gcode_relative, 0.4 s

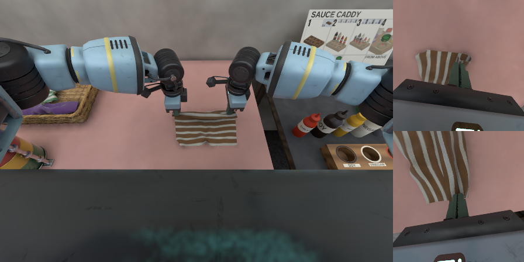R 517 -127 875, 4 1 -100, 100 3 4, 2. L 515 78 871, 4 1 -100, 100 2 4, 2. Base. Head 0 60. Camera 150 0 1354, 50 0 -87, 0 -100 0

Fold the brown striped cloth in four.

T1 G91 G1 X-22.8 Y-1.7 Z-12.2 A0.0 B-1.8 C0.0 S2.7
T2 G91 G1 X-22.6 Y-1.9 Z-12.0 A0.0 B-1.9 C0.1 S3.1
